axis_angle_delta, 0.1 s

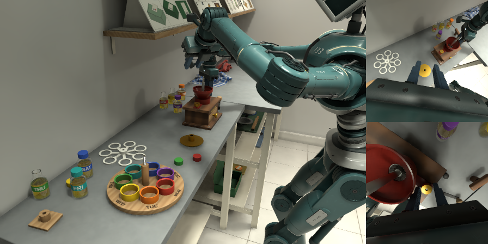R 558 -134 114, -1 4 -100, 72 -70 -3, 32. L 507 213 326, 47 -47 -75, -70 -71 0, 31. Base. Camera 167 1106 547, 35 -84 -42, -92 -39 1

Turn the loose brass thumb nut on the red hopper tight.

right position: 0.0 0.0 0.0; rotation: 0.02 -0.03 1.00 25.5; gripper: 3.9
left position: 0.0 0.0 0.0
base: 0.0 0.0 0.0
